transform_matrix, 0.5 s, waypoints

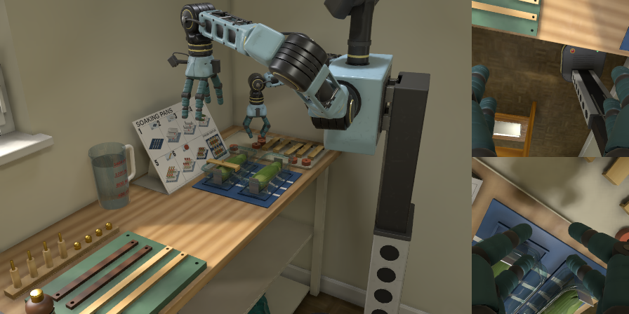R 491 -352 126, 0 0 -100, -89 -46 0, 33, tips 18 -25 131, 19 25 131, -19 25 131, -19 -25 131. L 384 340 465, 0 0 -100, 0 -100 0, 112, tips 19 66 131, 19 -66 131, -19 -66 131, -19 66 131. Base. Camera -126 1341 824, 35 -84 -41, -92 -38 -2
right matrix: 0.460 -0.888 0.003 0.491 -0.888 -0.460 -0.001 -0.352 0.002 -0.002 -1.000 0.126; gripper: 0.033; thumb: 0.018 -0.025 0.131; index: 0.019 0.025 0.131; middle: -0.019 0.025 0.131; ring: -0.019 -0.025 0.131
left matrix: 1.000 0.001 -0.002 0.384 0.001 -1.000 -0.001 0.340 -0.002 0.001 -1.000 0.465; gripper: 0.112; thumb: 0.019 0.066 0.131; index: 0.019 -0.066 0.131; middle: -0.019 -0.066 0.131; ring: -0.019 0.066 0.131
base: 0.000 0.000 0.000

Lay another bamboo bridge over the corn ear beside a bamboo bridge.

right matrix: -0.134 -0.991 0.000 0.476 -0.991 0.134 -0.002 -0.521 0.002 0.000 -1.000 0.069; gripper: 0.034; index: 0.019 0.025 0.130
left matrix: 1.000 0.001 -0.001 0.385 0.001 -1.000 0.000 0.339 -0.001 0.000 -1.000 0.465
